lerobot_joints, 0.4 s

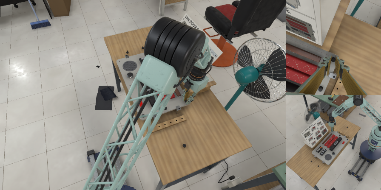R joints 58 39 99 0 42 16, 446 -672 72, 0 0 -100, -97 -26 0, 18. Torso joints 30. Base. Camera -38 -177 1036, 53 -21 -82, -36 -93 0
{"j1.pos": 58.3, "j2.pos": 39.3, "j3.pos": 99.1, "j4.pos": 0.2, "j5.pos": 41.9, "j6.pos": 16.5, "grip.pos": 10, "t1.pos": 29.8, "forward.pos": 0.0, "left.pos": 0.0, "turn_left.pos": 0.0}

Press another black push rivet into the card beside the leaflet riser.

{"j1.pos": 58.3, "j2.pos": 39.3, "j3.pos": 99.1, "j4.pos": 0.2, "j5.pos": 41.9, "j6.pos": 16.5, "grip.pos": 18, "t1.pos": 29.8, "forward.pos": -0.2, "left.pos": 0.0, "turn_left.pos": 0.0}
